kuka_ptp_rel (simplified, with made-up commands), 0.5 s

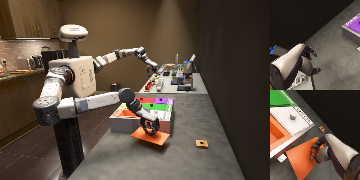R joints 66 60 -68 99 63 -58 26, 608 -296 851, 0 0 -100, 97 25 0, 12, tips 15 31 124, 24 59 125, 6 58 125, -10 40 61, -21 40 55. L joints 132 76 -123 116 79 -64 41, 521 359 993, 0 0 -100, -100 1 0, 29, tips 11 -14 124, 21 -72 125, 6 -44 74, -9 -40 66, -22 -39 60. Torso joints 605. Base. Camera 760 -1043 1282, -26 92 -27, 96 26 -6

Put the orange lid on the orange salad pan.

R: PTP_REL {A1 8.53, A2 0.78, A3 2.02, A4 4.94, A5 8.45, A6 -8.45, A7 -3.86}
R: GRIP(0.0)
R: SET_thumb({thumb_x -0.6, thumb_y 3.6, thumb_z -0.8})
R: SET_index({index_x -0.4, index_y -1.8, index_z -0.5})
R: SET_middle({middle_x -0.2, middle_y -2.2, middle_z -1.4})
R: SET_ring({ring_x -0.4, ring_y 1.3, ring_z -2.9})
R: SET_little({little_x -0.5, little_y 1.0, little_z -2.7})
L: GRIP(28.8)
